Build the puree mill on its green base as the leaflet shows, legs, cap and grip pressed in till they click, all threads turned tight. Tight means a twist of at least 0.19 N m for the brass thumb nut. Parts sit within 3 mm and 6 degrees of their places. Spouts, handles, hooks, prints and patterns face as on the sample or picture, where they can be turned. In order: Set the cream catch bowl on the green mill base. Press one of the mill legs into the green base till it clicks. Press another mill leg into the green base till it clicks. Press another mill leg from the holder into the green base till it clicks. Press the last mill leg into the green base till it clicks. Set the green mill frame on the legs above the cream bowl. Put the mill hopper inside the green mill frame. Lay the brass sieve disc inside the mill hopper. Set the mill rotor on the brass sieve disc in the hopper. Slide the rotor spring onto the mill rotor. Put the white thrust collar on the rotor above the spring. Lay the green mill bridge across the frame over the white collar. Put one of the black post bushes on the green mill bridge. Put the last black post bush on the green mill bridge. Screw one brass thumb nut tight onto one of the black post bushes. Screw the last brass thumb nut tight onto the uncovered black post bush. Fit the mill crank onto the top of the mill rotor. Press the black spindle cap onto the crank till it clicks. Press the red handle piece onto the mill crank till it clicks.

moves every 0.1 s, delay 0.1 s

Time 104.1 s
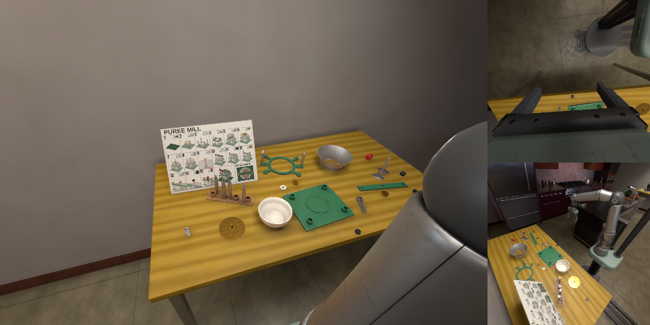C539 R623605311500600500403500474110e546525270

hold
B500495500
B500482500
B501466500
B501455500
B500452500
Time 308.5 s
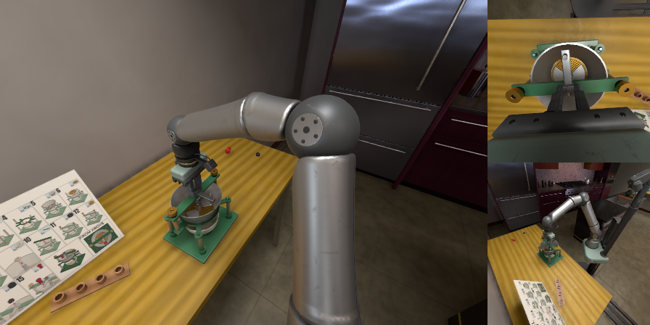C539 R462627367500600501451501413021e529539313

R500498500
R500489500
R500477500
R501465500
R501457501
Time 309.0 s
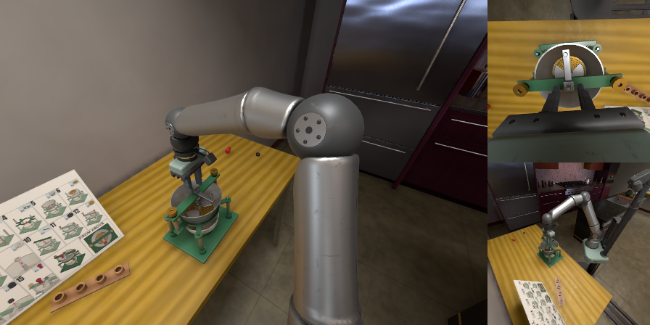C539 R462620367500600501451501413034e529538311

R504459506501497500500
R507467513503493499500
R511485522505489499500
R514502530506486498500
R519513537507482497500e511510516
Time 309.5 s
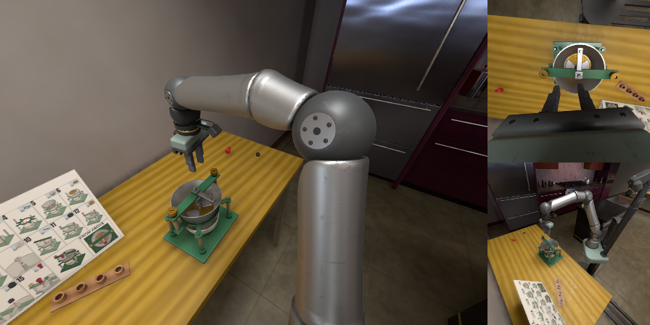C539 R466604374501600506462506408034e530535308

R522518542508479497500
R524520544509479496500
R523521544510479495500
R523521545509478494500
R523520545509478493500
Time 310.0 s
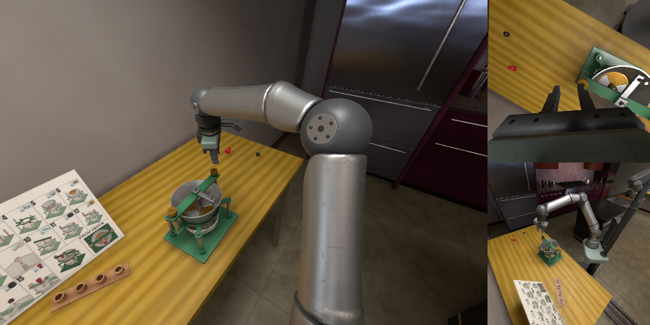C539 R477613395503598521498521402034e536541317

R523520545509479492500
R523520544509479492503
R523520544509479491500e511519519
R524520545509480490500e510520519
R523520545509480489500e508521519
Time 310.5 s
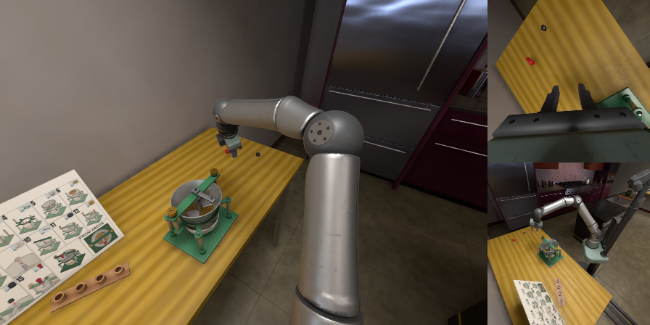C539 R492626422506592540545533417037e541551327

R523520545509480489500
R523520544509481488500
R524519544509482487500
R523519545508482487500
R523519545508482486500
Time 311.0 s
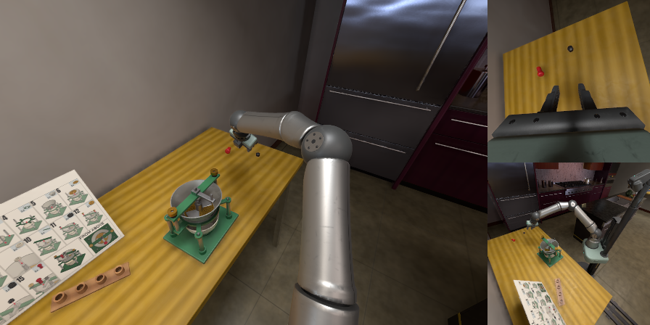C539 R505637447509583556578529445037e544564338

R522519544508482485500
R522520544508483485500
R522522543508484485500
R521527540508485485500e498540517
R515536530506489489500e497540515
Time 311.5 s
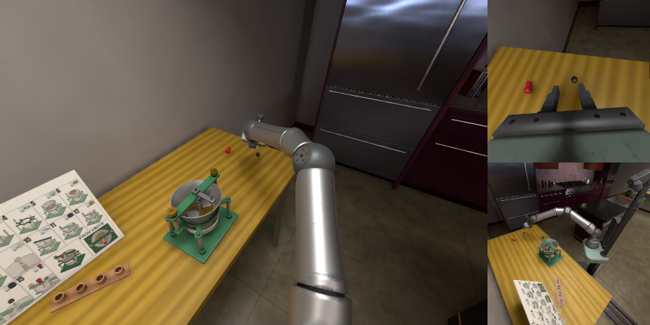C539 R518648471510571569597509477037e544582348

R509544520504494493500e494536512
R503537510503497496500
R500526503
R500512500
hold
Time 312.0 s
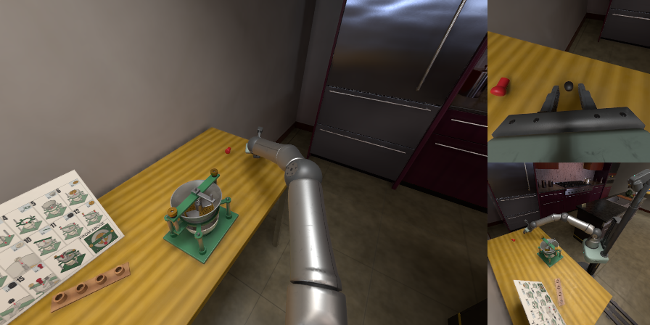C539 R522666478511567574599500486037e542598354

hold
R500500500
hold
R500504504
R500511512
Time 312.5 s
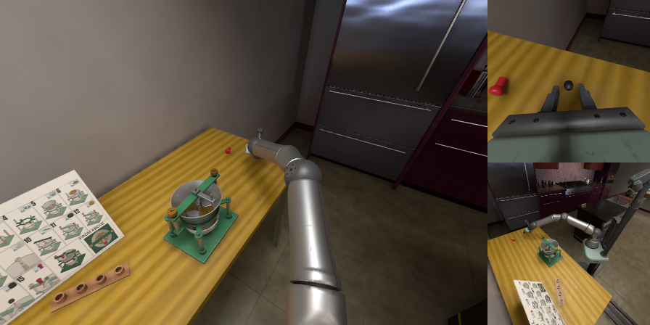C539 R522667479511567574599500486037e542599354

R500517516
R501516514
R502510509500500500500
R501504504
hold
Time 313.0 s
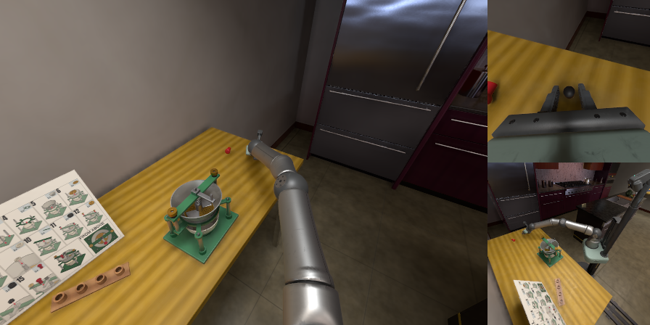C539 R522674485510567574599500486037e536613356

hold
R500500500500500500463
hold
hold
hold
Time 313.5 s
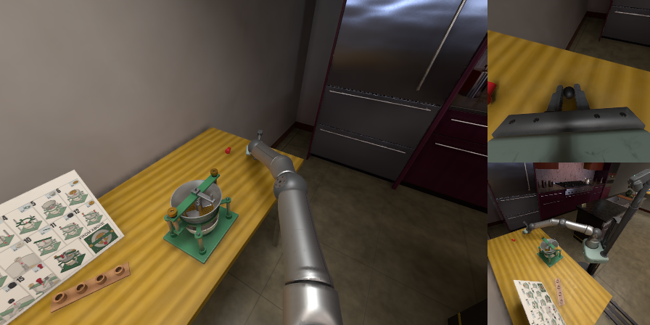C539 R522674485510567574599500486021e536613356

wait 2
R500487500
R500474500
R498462496
R495458490
R488462477500499500500e517452489
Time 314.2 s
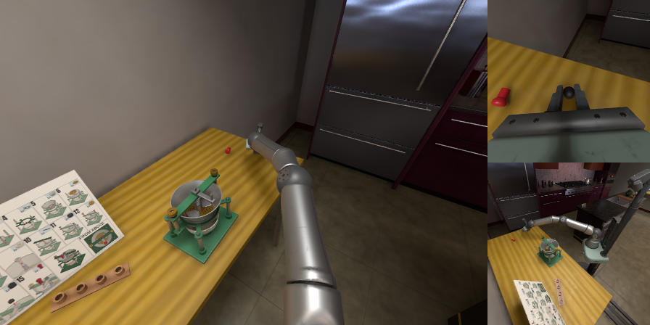C539 R522661484511567574599500486021e537606355

R481472464
R477477455
R475478450499499500500
R475478449
R475478449499499500500e499456473
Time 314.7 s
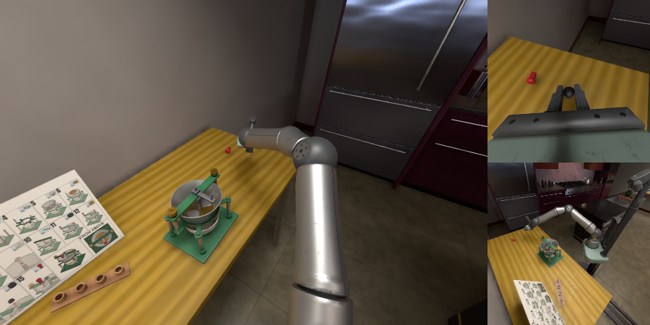C539 R510646462509566574599500488021e543575345

R474478449e498461473
R474478450e495463472
R473478450500499500500
R473478449
R474478449499499500500
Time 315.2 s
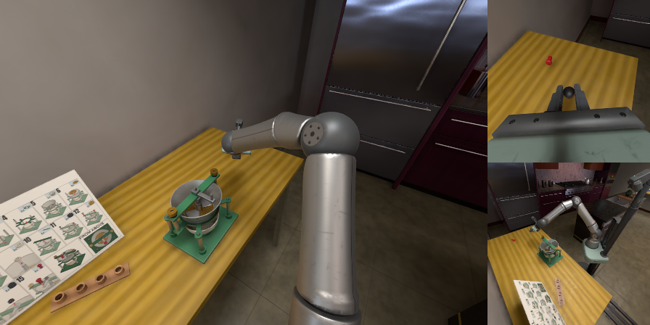C539 R497635437508566574599500489021e540553329

R473478450
R473478450499499500500e491475467
R473477450e491477466
R473477450500499500500e489478463
R472478449500498500500e488479462
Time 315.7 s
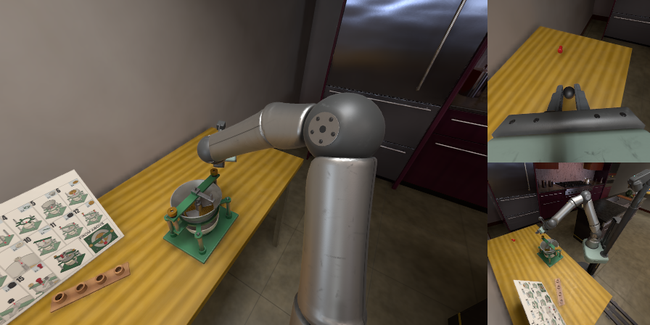C539 R482621406507567574600500491021e534537310

R472478449
R474477451
R474478453499499500500
R476481456
R480489463
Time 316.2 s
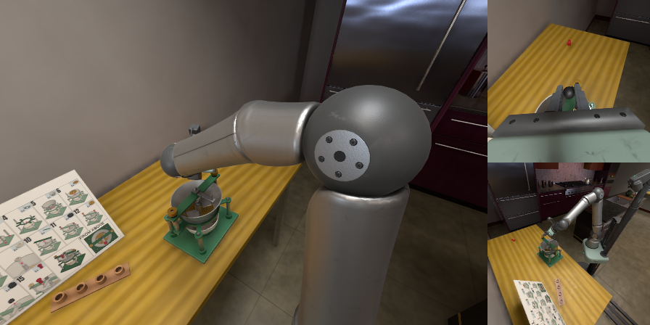C539 R468609379505567574600500493021e527527288

R485498473
R492509485500499501500
R497516494
R499512499
hold
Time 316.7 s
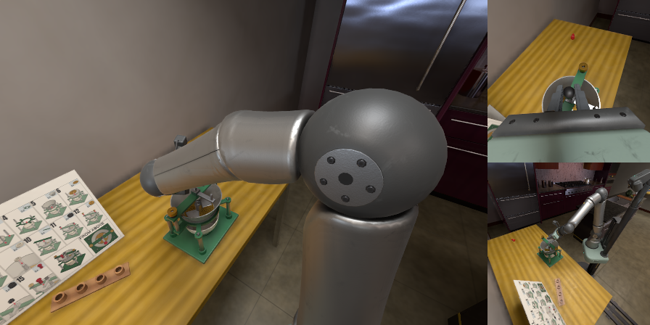C539 R462611368504567575600500494021e524526281

hold
hold
R500510500
R499519500
R499519501
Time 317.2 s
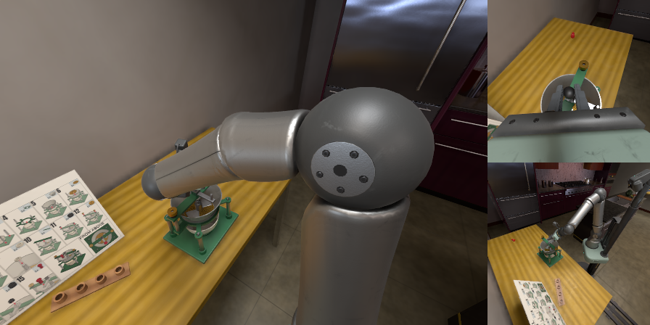C539 R462615368504567574600500494021e524526284

R499514500
R501511500
R500510500
R500510501e501505513
R500511502
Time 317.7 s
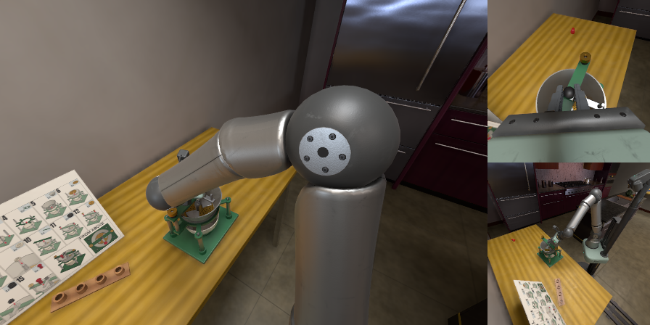C539 R462622369504566575600500494021e524528291

R501515502
R500518503
R500519503
hold
R501514502
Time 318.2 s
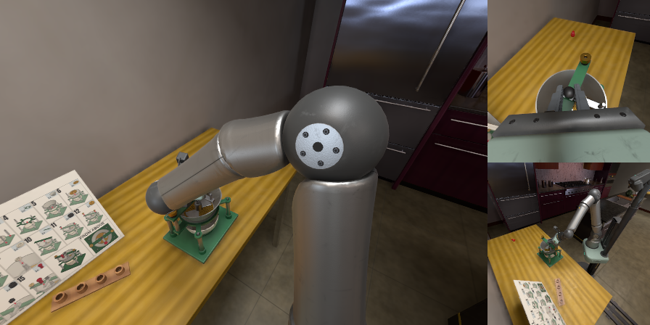C539 R461622370505564577600500494021e523529295

R501509501
R500504500496500500500
R500501499
hold
hold
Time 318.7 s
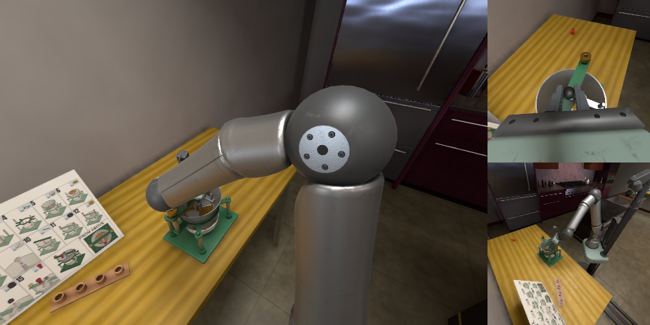C539 R462622369504566575600500494021e524529292

hold
R500500500499500500513
R500498500500500500500
R500489500
R500480501
R500478504
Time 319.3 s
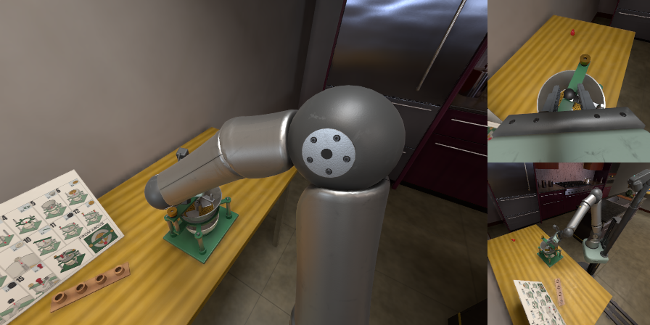C539 R462620368505566575600500494034e524528290

R501483510501500500500
R503493522502499500500
R505502534502498500503
R507508547503498501500e508513537
R509510556505498500500e509517544
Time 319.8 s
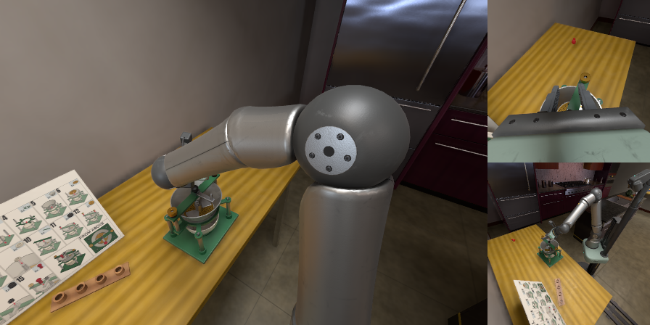C539 R463614381503564577600500496037e526528291

R510510562505498500500e507520544
R509510562505498500500e506522542
R509510562505498500500e506525541
R509510563505498501504e505527539
R509510563506498501500e504529537
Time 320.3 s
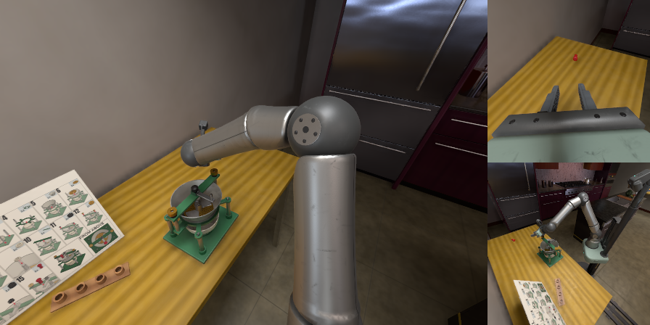C539 R469619415500558582600501499037e530540315

R509510562506498500503e503531535
R509510562505498500500e502533534
R509510563505497500500e500535533
R509509562506497500500e497537531
R509509562506498500500e495541530
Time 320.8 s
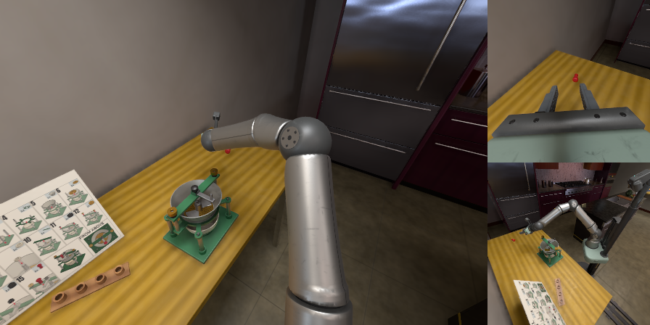C539 R474625446497551586600501503043e531558334

R508509561506498500500
R507510558505498500503
R507511549504498500500
R505513537504499501500
R502516522
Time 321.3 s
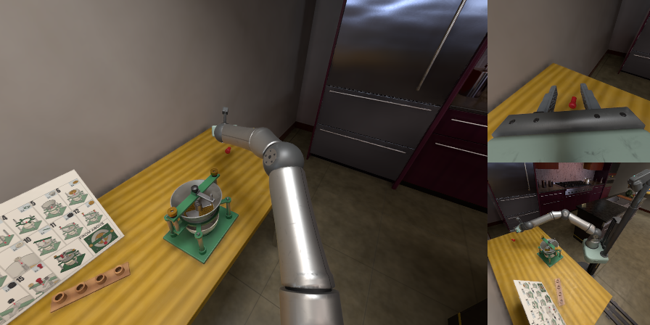C539 R480631480495543590600500506046e526581349

R500518509
R499511502
hold
hold
hold
R500501500e503504501
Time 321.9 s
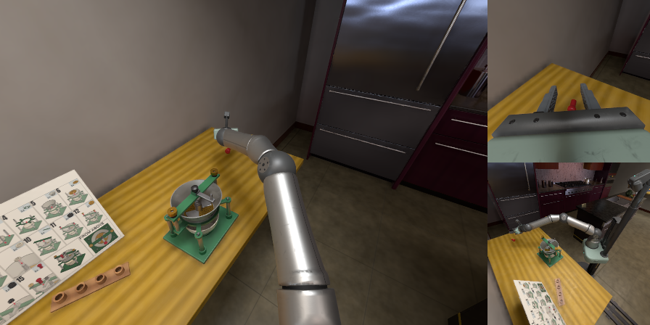C539 R480637484494541591600500506046e523590352

R500507500e503510501
R500515500e501516500
R499521500e500521500
R500526500e500523501
R500525500e500521501
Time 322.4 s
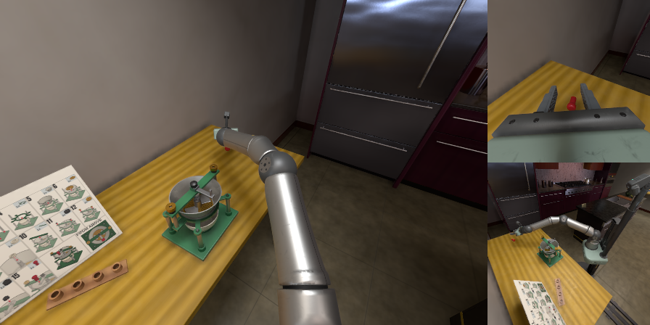C539 R480637484494541591600500506046e524591352

R500520500e499518500
R500519500e499519500
R500519500e500520500
R500519500e500520500
R500519500e500520500
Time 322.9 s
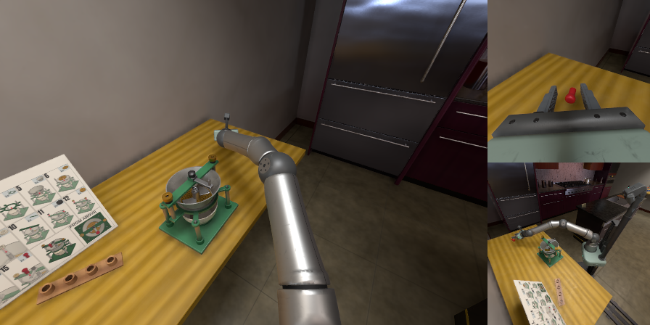C539 R480639484494541591600500506046e523591352

R500518500e500519500
R500512500e501515499
hold
hold
hold
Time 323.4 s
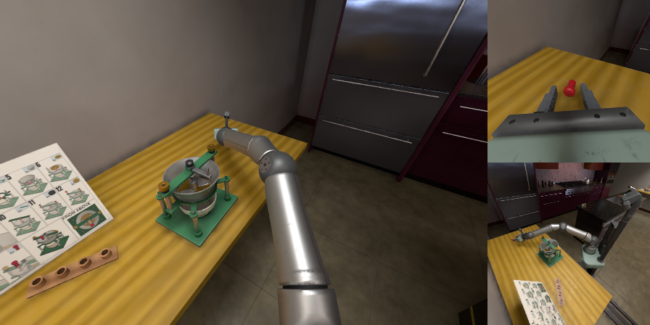C539 R480637484494541591600500506046e524591352

hold
hold
R499507505
R498514511501499499500
R497518515
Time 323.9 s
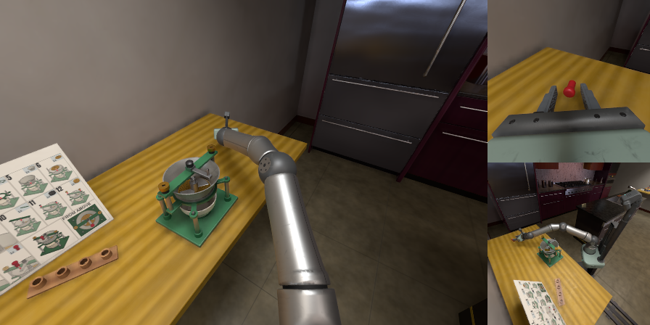C539 R480637484494541591600500506046e523592353

R499517516500500500500
R499515513
R500511509
R500505505
hold
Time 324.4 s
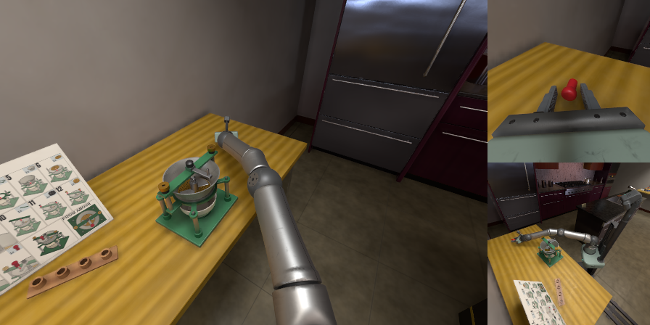C539 R479646491494541591600500507046e516608355

hold
R500500500500500500460
R500500500500500500460
R500500500500500500460
hold
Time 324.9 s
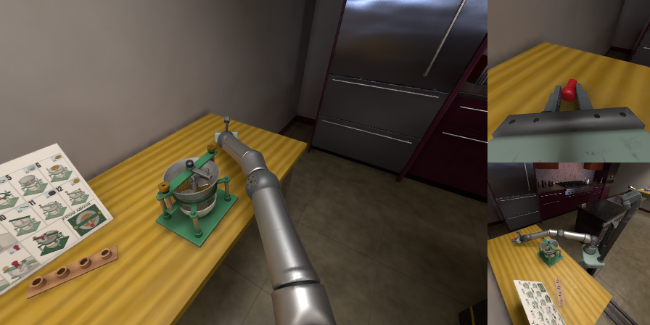C539 R479647492494541591600500507028e515609355

hold
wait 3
R500490500
R500480499
R502479494
R505485488
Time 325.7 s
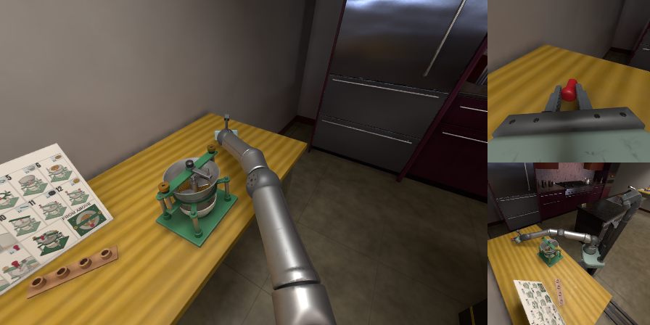C539 R479644492494541591600500507027e515607355

R510490477e527455492
R514496466e533449488
R518499458e536451484
R519499453e537456482
R519499451e536462480
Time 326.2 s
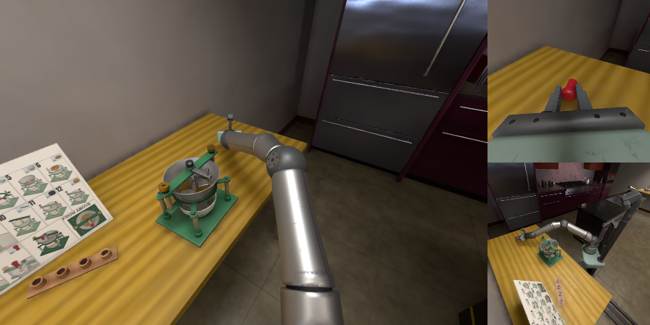C539 R485638477494540591600500507027e530583349

R519498452e533467479
R519499453e530471478
R519498453e527473477
R518498454e524476477
R517499457
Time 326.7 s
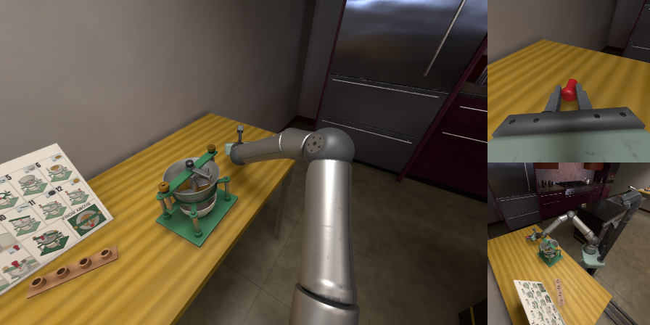C539 R496637450494540591600500507027e548565337

R514502465
R511506474
R506516486
R502524495
R500522500
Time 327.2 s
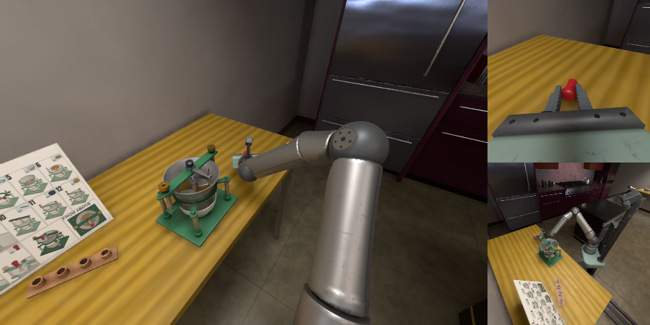C539 R502640433494541591600500507027e556558330

R500515500
R500508500
hold
hold
R500501501500500500513
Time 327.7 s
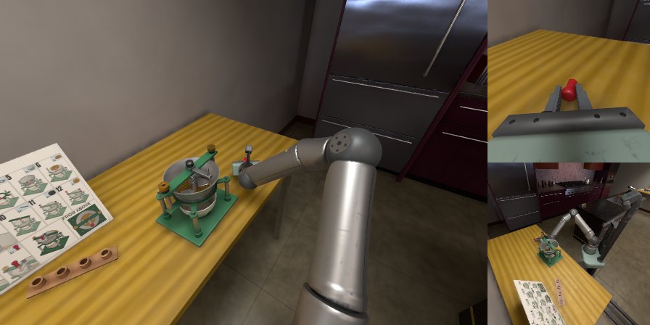C539 R502647433494540591600500507027e557563334

R501499500
R501489500
R500478500e499486489
R499477499498500500500e496483487
R500482497495502500500e491481486
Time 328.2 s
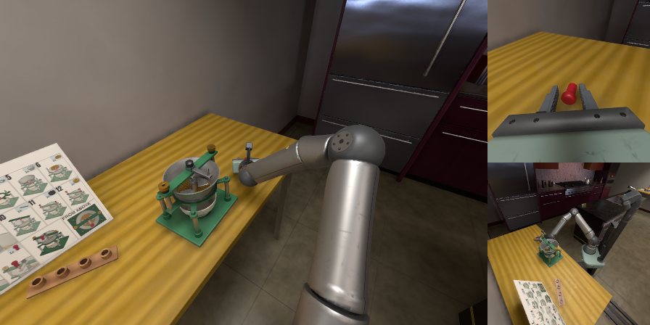C539 R503642433494540591600500507040e557560331

R500490493491505500500
R500499491486508500505
R500502488482510500500
R499501486482511501500
R499500488486509501500
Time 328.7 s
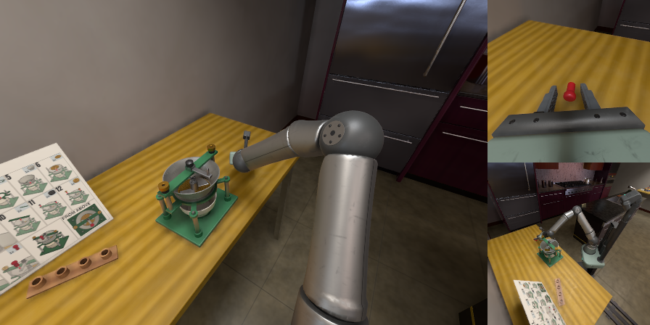C539 R503638429503558581600500496045e546549324

R500501492490506500500
R500501496494503500500
hold
hold
hold
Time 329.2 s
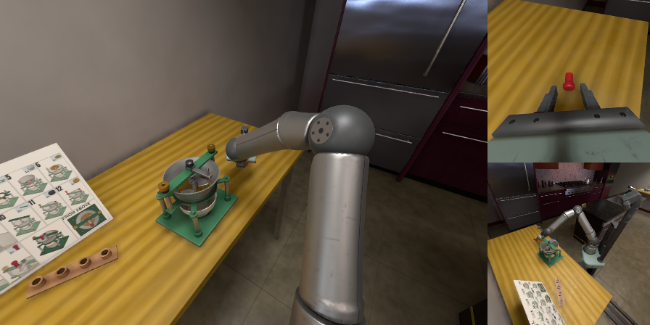C539 R502638425510571570599500487045e541547323

R500501500500504500500
R499504502500507500500
R499513508500505500500
R502521513
R503521513500501500500
